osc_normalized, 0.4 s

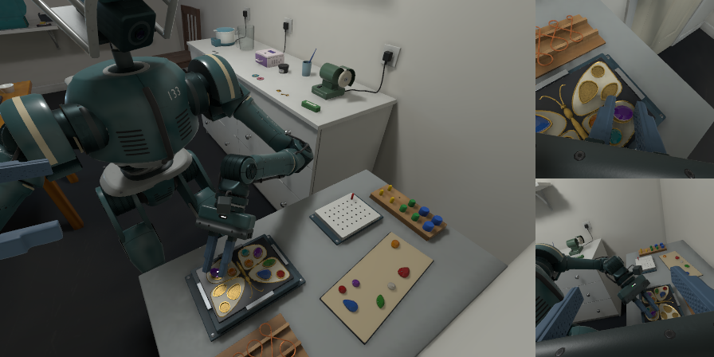R 389 -228 1127, 11 97 -19, 99 -12 -6, 110. L 434 -65 852, 37 -63 -68, -87 -50 0, 24. Base. Camera 727 -182 1339, -57 51 -64, 67 74 0

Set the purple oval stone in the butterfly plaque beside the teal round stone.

[0.000, 0.000, 0.000, 0.000, 0.000, 0.000, -1.00, 0.001, -0.004, -0.036, 0.000, 0.000, 0.000, 0.68, 0.000, 0.000, 0.000]
